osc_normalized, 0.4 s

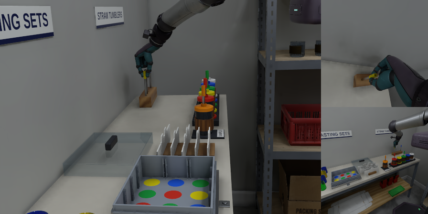R 687 -238 137, 0 0 -100, 90 -44 0, 2, tips 15 34 124, 16 57 125, 6 44 70, -10 40 62, -21 40 55. Base. Camera 373 1251 385, 16 -95 -25, -99 -16 -5

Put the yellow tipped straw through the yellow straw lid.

[-0.025, 0.014, 0.276, -0.001, 0.002, -0.014, 1.00, 0.000, 0.000, 0.000, 0.000, 0.000, 0.000, 0.000, 0.001, -0.020, 0.001, 0.002, -0.015, -0.002, 0.002, -0.009, 0.000, 0.000, 0.000]
